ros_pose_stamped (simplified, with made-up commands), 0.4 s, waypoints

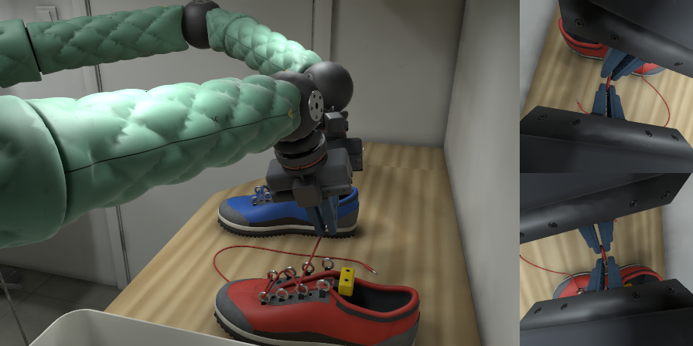R 864 -4 132, 26 24 -93, 96 -10 24, 8. L 867 31 128, 6 -49 -87, -99 6 -11, 4. Base. Camera 862 -610 467, -15 91 -38, 99 15 -1
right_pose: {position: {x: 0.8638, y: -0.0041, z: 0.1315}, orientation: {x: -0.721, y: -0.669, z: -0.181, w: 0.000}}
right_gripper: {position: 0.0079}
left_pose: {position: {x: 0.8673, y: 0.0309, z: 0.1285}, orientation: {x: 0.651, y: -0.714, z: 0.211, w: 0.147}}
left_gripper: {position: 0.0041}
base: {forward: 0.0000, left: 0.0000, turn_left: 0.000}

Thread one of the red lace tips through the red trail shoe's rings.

right_pose: {position: {x: 0.8640, y: -0.0069, z: 0.1312}, orientation: {x: -0.721, y: -0.669, z: -0.181, w: 0.000}}
right_gripper: {position: 0.0364}
left_pose: {position: {x: 0.8672, y: 0.0311, z: 0.1289}, orientation: {x: 0.651, y: -0.714, z: 0.210, w: 0.147}}
left_gripper: {position: 0.0000}
